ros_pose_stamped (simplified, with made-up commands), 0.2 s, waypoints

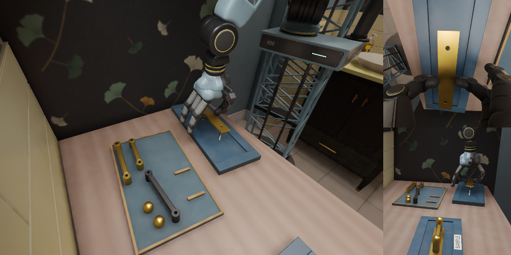R 604 -2 70, -10 -4 -99, 95 -30 -8, 29, tips 0 -28 157, 30 94 176, 0 24 161, -30 94 177. Base. Camera 1058 355 461, -56 -55 -61, -73 68 5
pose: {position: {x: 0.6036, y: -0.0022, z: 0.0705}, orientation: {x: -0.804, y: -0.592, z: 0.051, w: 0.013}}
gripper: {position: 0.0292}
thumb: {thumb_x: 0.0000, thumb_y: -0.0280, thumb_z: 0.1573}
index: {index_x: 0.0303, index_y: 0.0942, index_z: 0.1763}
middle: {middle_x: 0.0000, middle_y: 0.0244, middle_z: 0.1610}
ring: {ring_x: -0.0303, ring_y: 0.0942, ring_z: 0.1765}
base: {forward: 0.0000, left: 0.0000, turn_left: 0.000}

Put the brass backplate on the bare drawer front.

pose: {position: {x: 0.5999, y: -0.0014, z: 0.0602}, orientation: {x: -0.802, y: -0.595, z: 0.049, w: 0.018}}
gripper: {position: 0.0129}
thumb: {thumb_x: 0.0000, thumb_y: -0.0208, thumb_z: 0.1531}
index: {index_x: 0.0303, index_y: 0.0947, index_z: 0.1762}
middle: {middle_x: 0.0000, middle_y: 0.0132, middle_z: 0.1565}
ring: {ring_x: -0.0303, ring_y: 0.0941, ring_z: 0.1766}
base: {forward: 0.0010, left: 0.0000, turn_left: 0.000}
